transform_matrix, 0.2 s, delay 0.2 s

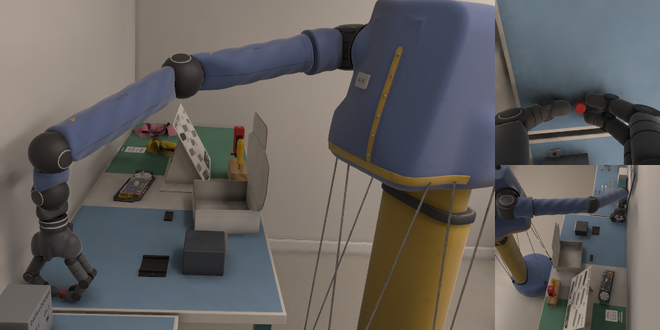R 967 -17 2, -4 2 -100, -89 46 4, 21, tips 0 -22 158, 15 22 160, -15 21 160. Camera 981 964 666, -41 -85 -32, -91 41 8
matrix: -0.458 -0.888 -0.040 0.967 -0.889 0.458 0.017 -0.017 0.003 0.044 -0.999 0.002; gripper: 0.021; thumb: 0.000 -0.022 0.158; index: 0.015 0.022 0.160; middle: -0.015 0.021 0.160

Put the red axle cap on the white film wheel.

matrix: -0.459 -0.887 -0.043 0.967 -0.888 0.459 0.017 -0.017 0.005 0.046 -0.999 0.000; gripper: 0.008; thumb: 0.000 -0.017 0.159; index: 0.015 0.013 0.160; middle: -0.015 0.013 0.160
